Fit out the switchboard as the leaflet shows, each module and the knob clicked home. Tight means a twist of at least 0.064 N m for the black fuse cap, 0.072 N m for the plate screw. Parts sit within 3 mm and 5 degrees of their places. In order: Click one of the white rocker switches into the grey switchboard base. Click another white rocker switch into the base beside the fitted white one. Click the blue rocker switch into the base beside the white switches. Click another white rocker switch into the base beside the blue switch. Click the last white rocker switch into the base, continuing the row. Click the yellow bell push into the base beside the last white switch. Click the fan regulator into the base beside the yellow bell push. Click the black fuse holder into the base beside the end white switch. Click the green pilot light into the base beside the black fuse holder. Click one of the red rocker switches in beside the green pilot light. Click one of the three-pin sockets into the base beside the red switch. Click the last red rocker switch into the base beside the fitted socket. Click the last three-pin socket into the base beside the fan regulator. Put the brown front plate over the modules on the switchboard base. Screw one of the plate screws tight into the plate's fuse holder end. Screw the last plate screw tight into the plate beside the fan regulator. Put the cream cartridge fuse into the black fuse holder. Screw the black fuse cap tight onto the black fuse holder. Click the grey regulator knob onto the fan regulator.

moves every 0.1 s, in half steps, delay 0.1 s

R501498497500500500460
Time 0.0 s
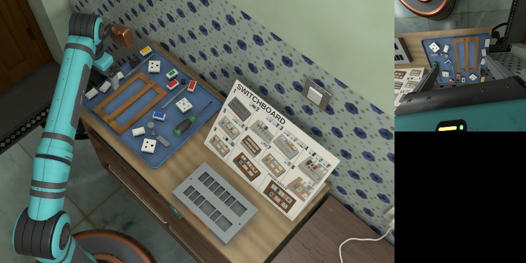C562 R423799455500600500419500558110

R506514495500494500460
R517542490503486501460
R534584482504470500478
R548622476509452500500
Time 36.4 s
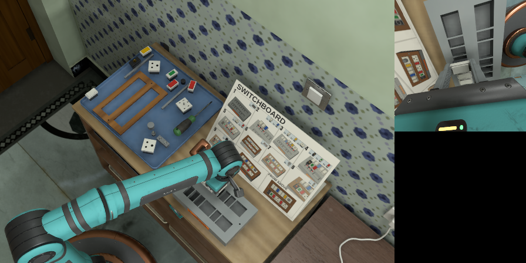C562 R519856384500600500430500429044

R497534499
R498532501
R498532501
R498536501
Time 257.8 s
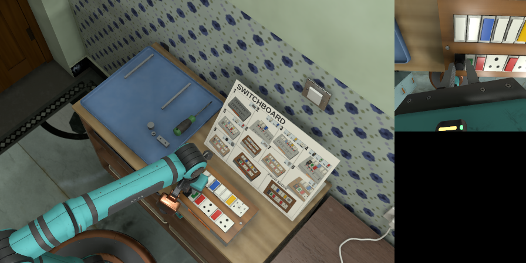C562 R493861385500600500586501450025

R497498499500344500500
R499498498500344500500
R499498498500342500500
R499498498502342499500
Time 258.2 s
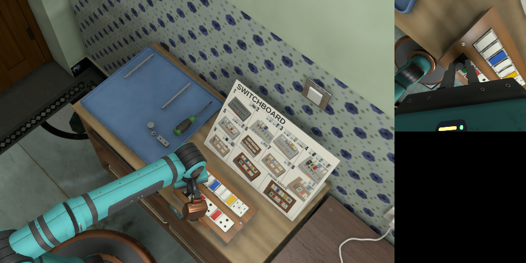C562 R493861385500600500593501536025

R497498499502342499500
R497498499502342499500
R497498499500344500500
R499498498500344500500
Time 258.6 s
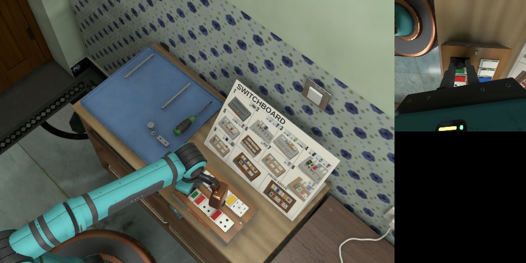C562 R493861385500600500547500588025

R499498498500344500500
R499498498502342499500
R499498498502342499500
R499498498502342499500
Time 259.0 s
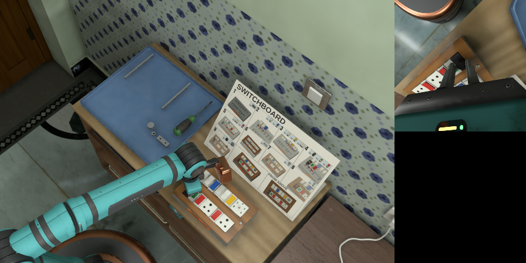C562 R493861385500600499469500595025

R499498498500342500500
R497498499500344500500
R497498499500344500500
R497498499501344502500
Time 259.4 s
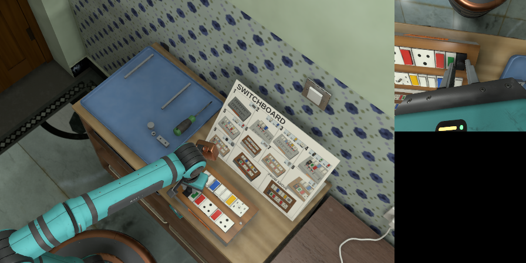C562 R493861385500600500405500533025

R499498498501342502500
R500498500500342500500
R500498500500342500500
R499498498500344500500
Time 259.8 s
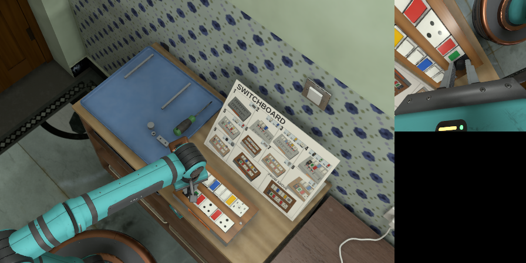C562 R493861385500600500411500454025

R499498498500344500500
R499498498500372500500
R497498499500414500475
R497498499500484500500
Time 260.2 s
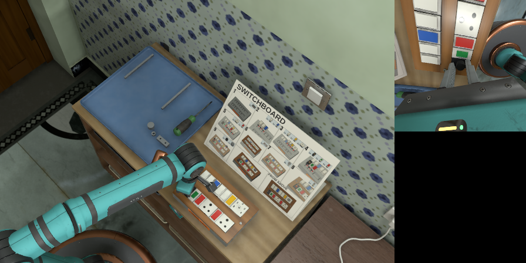C562 R493861385500600500471500404025

R497498499500556500500
R499498498500610500500
R499498498500640500500
R500498500500652500500
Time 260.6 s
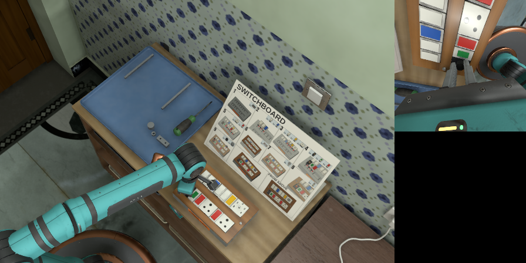C562 R493861385500600500464500407018

R500498500500656500500
R500498500500656500500
R500498500501658497500
R500498500501658497500
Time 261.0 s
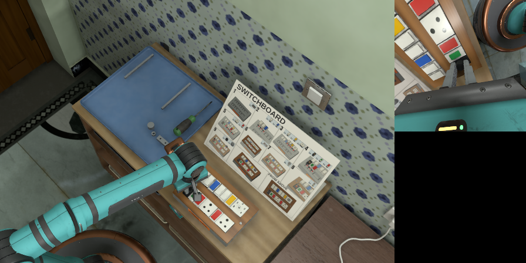C562 R493861384499600499408499460018

R500498500501658497500
R501498502501658497500
R503498501500656496500
R503498501500656496500
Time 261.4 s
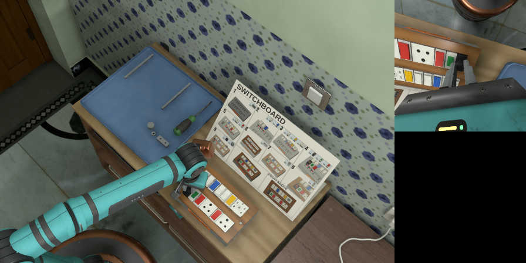C562 R492861385498600499408499539018

R503498501500656496500
R502498499500658496500
R504498498498658496500
R504498498498658496500
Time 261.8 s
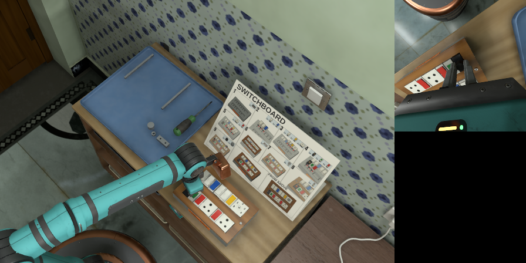C562 R492861385499600500464500593018

R504498498499658498500
R503498497499658498500
R503498497499658498500
R503498497497656499500
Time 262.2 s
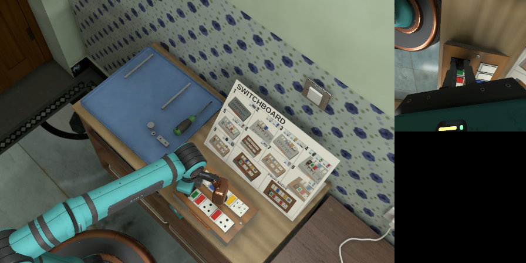C562 R492861385499600500534500594018

R503498497497656499500
R502498495497656499500
R502498495497658499500
R502498495497658499500
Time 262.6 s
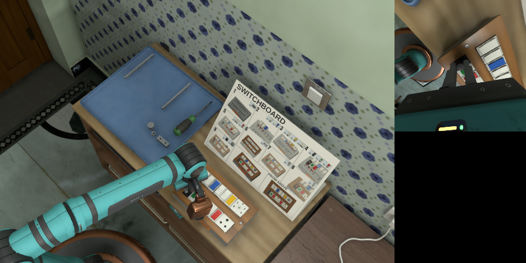C562 R492861385499600501595500530018

R500498496497658499500
R500498496498644501500
R500498496498604501500
hold
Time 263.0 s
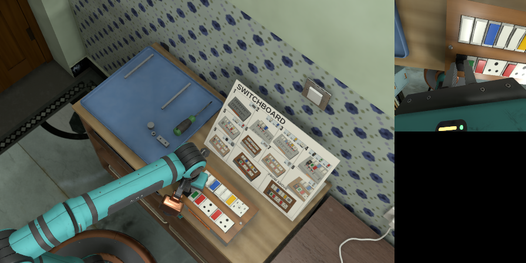C562 R493861385500600500588500452018

hold
hold
hold
hold
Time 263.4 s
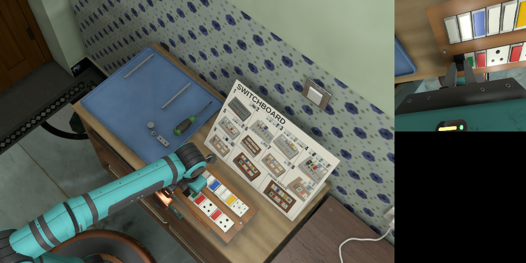C562 R493861385500600500573500431018

R498498496499454498510
R498498496499408498507
R498498496500368500500
R499498498500350500500
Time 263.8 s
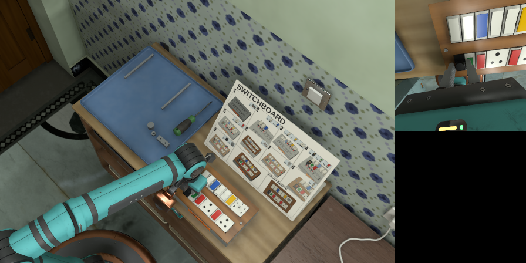C562 R493861385500600500582500443025

R500498500500346500500
R499498498500344500500
R499498498500344500500
R497498499500342500500
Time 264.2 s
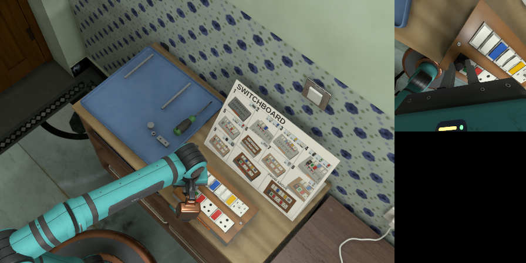C562 R493861385500600500600500507025

R497498499500342500500
R497498499502342499500
R499498498502344499500
R499498498502344499500
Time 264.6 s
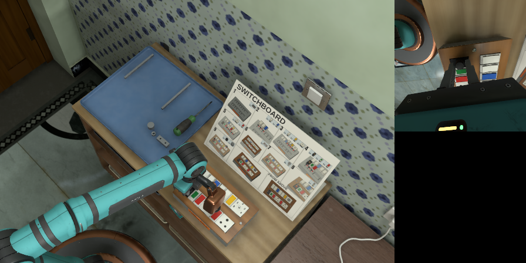C562 R493861385499600500556501583025

R499498498502344499500
R497498499502342499500
R497498499502342499500
R497498499500342500500
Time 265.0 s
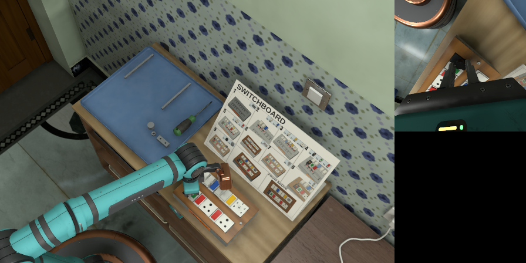C562 R493861385500600500478500598025

R499498498500344500500
R499498498500344500500
R499498498500344500500
R499496498502342499500
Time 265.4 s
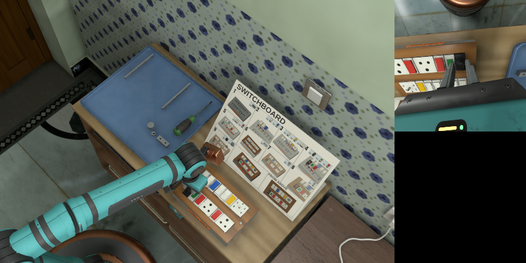C562 R493861385500600499420500560025

R499496498500342500500
R499498498501342502500
R499498498501342502500
R500498500501344502500
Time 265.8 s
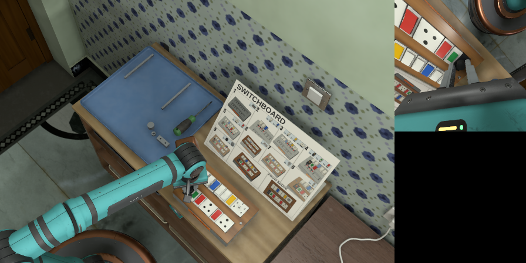C562 R493861385500600500404500473025

R497498499500344500500
R497498499500344500500
R497498499500370500500
R499498498500414500475
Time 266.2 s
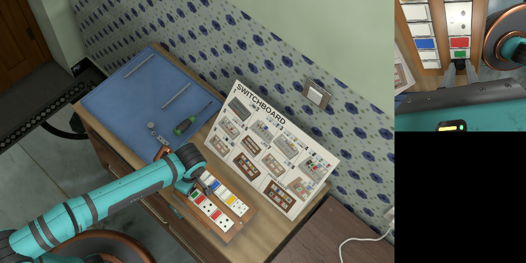C562 R493861385500600500445500417025

R500498500500486500500
R499498498500556500500
R499498498500610500500
R499498498500640500500
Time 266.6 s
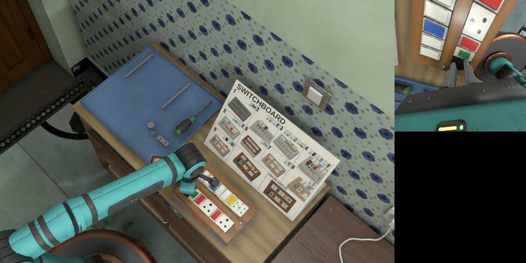C562 R493861385500600500479500402018

R500498500500652500500
R500498500499656498500
R500496500499656498500
R500496500501656497500
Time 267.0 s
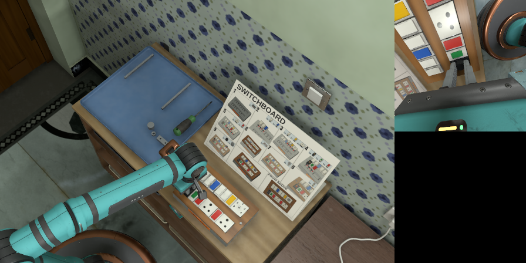C562 R493861385499600499418499442018

R500494500501656497500
R502494499500658496500
R502494499500658496500
R502494499500658496500
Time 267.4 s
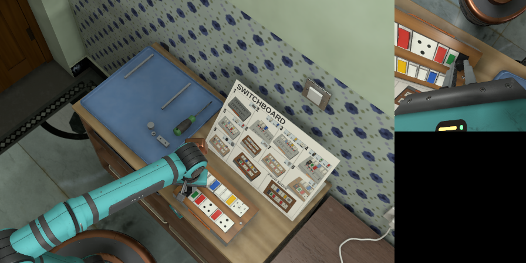C562 R492861385498600500402499519018

R502494499500658496500
R502494499498658496500
R502494499499658498500
R501494497499658498500
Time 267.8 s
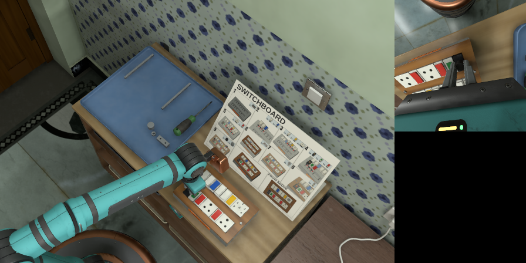C562 R492861385499600500447499585018

R501494497499658498500
R498494496499658498500
R499496498497658499500
R499496498498660501500
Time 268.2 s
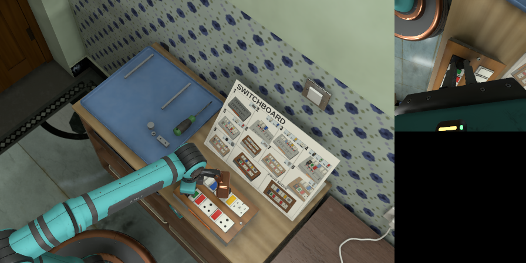C562 R493861385500600501524499597018

R499498498498660501500
R499498498500660500500
R499498498500658500500
R499498498500658500500
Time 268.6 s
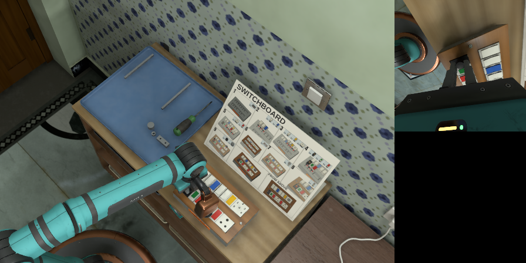C562 R493861385500600500587500549018

R499498498500660500500
R499500498500660500500
R500500500500646500500
R500500500500606500500
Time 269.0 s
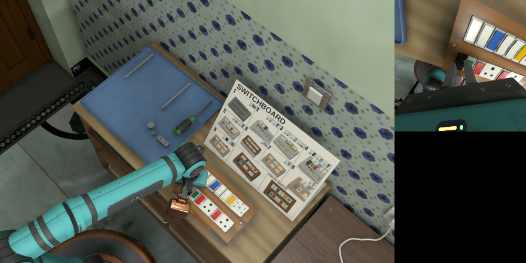C562 R493860385500600500596500471018

hold
hold
hold
hold
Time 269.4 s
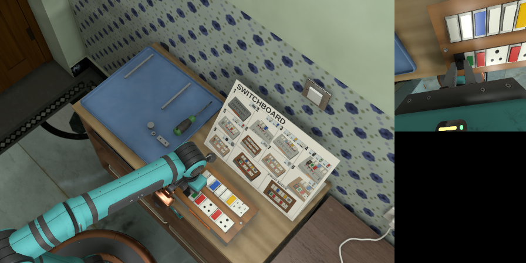C562 R493860385500600500574500432018

hold
R501516497
R501526497
R501518497
R501504497500500500511
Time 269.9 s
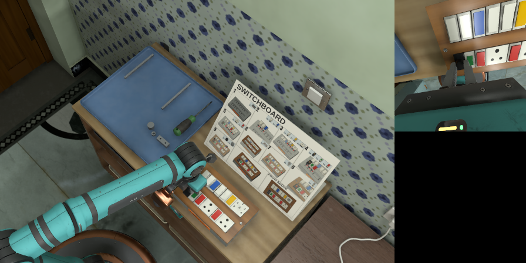C562 R493860385500600500573500432018

R501502497500500500500
hold
hold
R496490500
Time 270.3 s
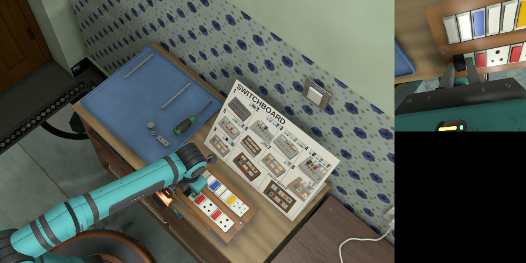C562 R493862385500600500573500431029

R493480510
R485466525500498500500
R464466561500490500500
R443474597500480500517
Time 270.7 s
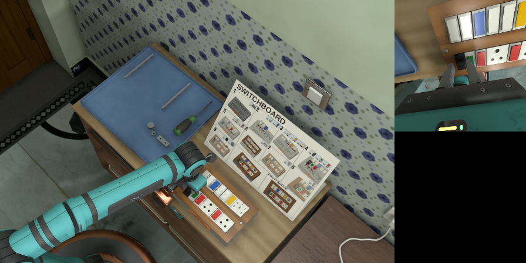C562 R493860385500600500573500431029

R425486629500470500500
R417494644500464500500
R411498651500460500500
R412498653503460501500
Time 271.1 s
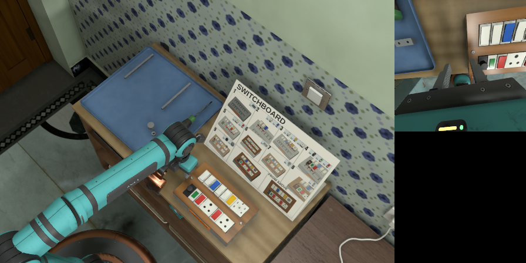C562 R484856402500600499580499440046

R410498654503460501500
R410498654503460501500
R410502654501460502500
R411506651501462502500
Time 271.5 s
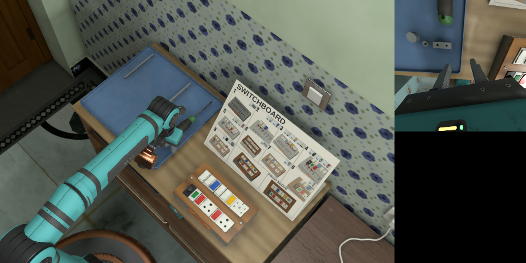C562 R471856425501600499591499458046

R421522638501466502500
R431538618503472501500
R452552582503478501500
R472554548
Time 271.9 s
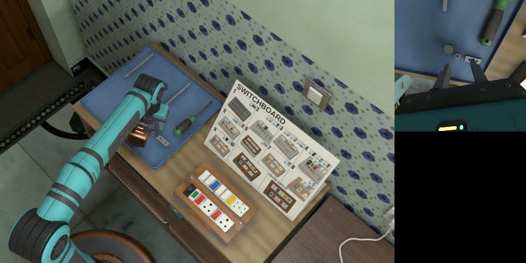C562 R459859446500600499597499475046

R488542521
hold
R498510501
hold
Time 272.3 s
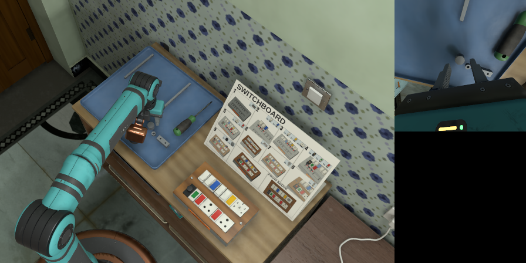C562 R456866452500600500598500481046

hold
hold
R499512498500500500491
R501526497
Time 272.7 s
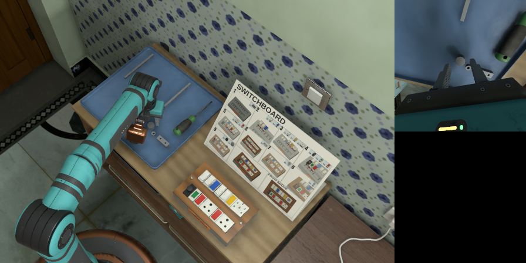C562 R456866453500600500598500481046

R501534497
R501532497
R499524498
R499516498
